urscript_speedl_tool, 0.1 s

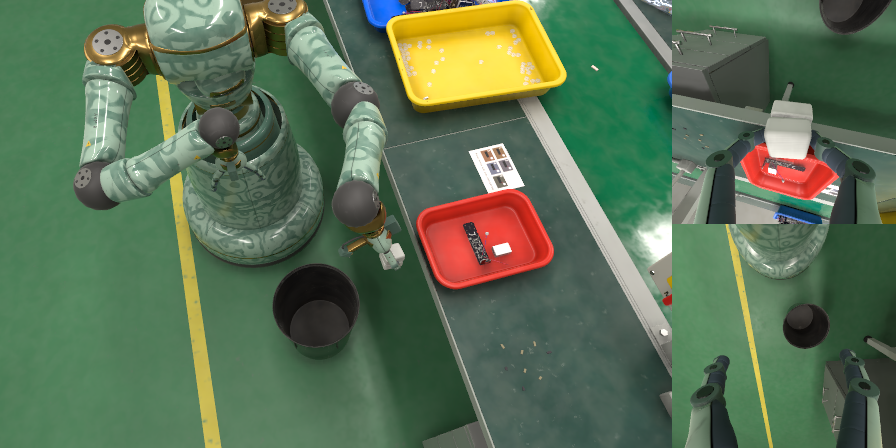R -201 834 513, 0 100 0, 97 0 26, 83, tips 0 -50 96, 0 49 97. L 90 770 326, 39 92 -8, -27 19 95, 27, tips 0 23 96, 0 -15 96. Camera 1577, -1 89 45, 100 1 0

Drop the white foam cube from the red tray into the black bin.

speedl(in_tool([0.000, 0.000, 0.000, 0.00, 0.00, 0.00]), a=5) # right
rq_move(0) # right
set_thumb([0.000, 0.000, 0.000]) # right
set_index([0.000, 0.000, 0.000]) # right
speedl(in_tool([0.182, 0.036, 0.142, -0.11, 0.11, -0.03]), a=5) # left
rq_move(219) # left
set_thumb([0.000, 0.000, 0.000]) # left
set_index([0.000, 0.000, 0.000]) # left
